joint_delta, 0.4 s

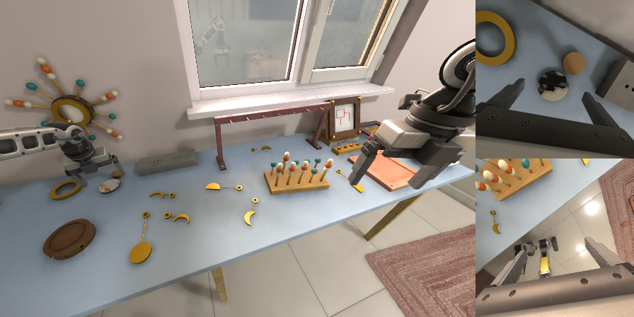R joints -24 133 26 116 -55 71 -141, 377 -273 248, 0 0 -100, 0 -100 0, 110. L joints 94 62 -120 58 -79 61 -149, 502 551 53, 14 10 -99, 59 -81 0, 110. Torso joints 362. Base. Camera 125 8 486, 78 7 -63, 9 -100 0

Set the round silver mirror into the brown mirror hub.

L449483503475510459500477 B500500500
